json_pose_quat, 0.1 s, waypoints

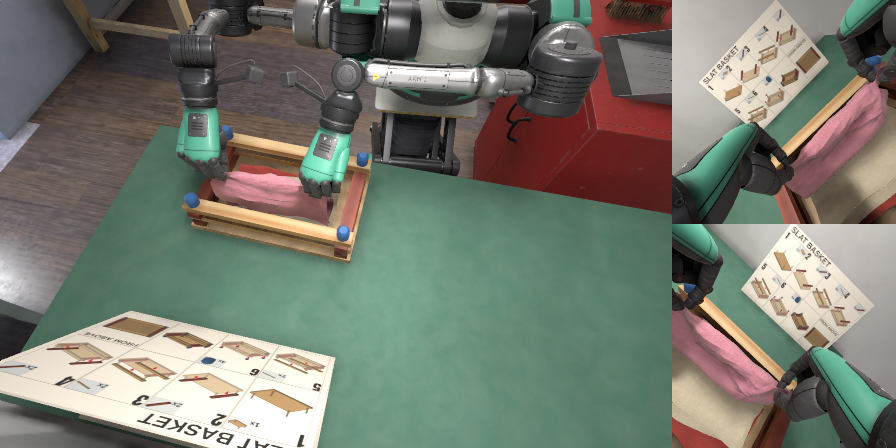R 441 -446 939, -2 1 -100, 100 3 -2, 0, tips 16 39 123, 17 54 124, 7 45 63, -10 43 56, -22 42 51. L 464 -252 939, 1 1 -100, -95 30 -1, 0, tips 15 -40 124, 17 -53 125, 7 -45 63, -11 -43 56, -22 -42 51. Base. Camera 845 -183 1511, -48 -4 -88, -10 100 1
{"right": {"position": [0.441, -0.446, 0.939], "rotation": [0.011, -0.695, -0.719, 0.003], "gripper": 0.000, "thumb": [0.016, 0.039, 0.123], "index": [0.017, 0.054, 0.124], "middle": [0.007, 0.045, 0.063], "ring": [-0.010, 0.043, 0.056], "little": [-0.022, 0.042, 0.051]}, "left": {"position": [0.464, -0.252, 0.939], "rotation": [0.006, -0.590, 0.808, 0.000], "gripper": 0.000, "thumb": [0.015, -0.040, 0.124], "index": [0.017, -0.053, 0.125], "middle": [0.007, -0.045, 0.063], "ring": [-0.011, -0.043, 0.056], "little": [-0.022, -0.042, 0.051]}, "base": [0.000, 0.000, 0.000]}

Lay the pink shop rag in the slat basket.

{"right": {"position": [0.426, -0.442, 0.924], "rotation": [0.011, -0.695, -0.719, 0.004], "thumb": [0.018, 0.063, 0.112], "index": [0.021, 0.029, 0.111], "ring": [-0.011, 0.042, 0.056]}, "left": {"position": [0.454, -0.251, 0.925], "rotation": [0.006, -0.589, 0.808, 0.001], "thumb": [0.019, -0.065, 0.112], "index": [0.022, -0.028, 0.112], "ring": [-0.010, -0.043, 0.056]}, "base": [0.000, -0.001, 0.000]}
